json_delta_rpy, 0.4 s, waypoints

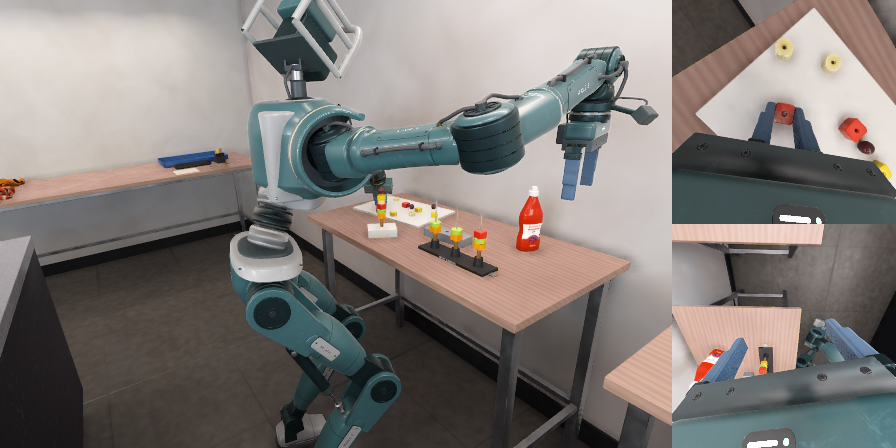R 468 -408 306, 0 0 -100, -87 -50 0, 110. L 435 499 29, 26 43 -87, 85 -52 0, 25. Base. Camera -161 -979 518, 24 91 -34, 96 -28 -6

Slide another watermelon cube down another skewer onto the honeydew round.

{"left": {"position": {"x": 0.1, "y": -4.8, "z": 13.4}, "grip": 0.22}, "base": {"forward": -0.1, "left": 0.0, "turn_left": 0.0}}
